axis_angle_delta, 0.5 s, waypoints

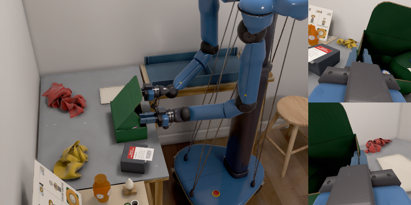R 491 -179 134, 98 -18 8, -18 -98 -3, 6. L 491 35 133, 99 -10 8, -10 -99 2, 22. Base. Camera 899 1428 1446, -25 -73 -64, -95 32 0

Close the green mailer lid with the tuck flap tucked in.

right position: 0.0 0.0 0.0; rotation: -0.91 -0.36 -0.22 0.1; gripper: 0.0
left position: -1.4 4.0 3.4; rotation: 0.76 0.43 0.48 18.1; gripper: 5.4
base: 0.0 0.0 0.0
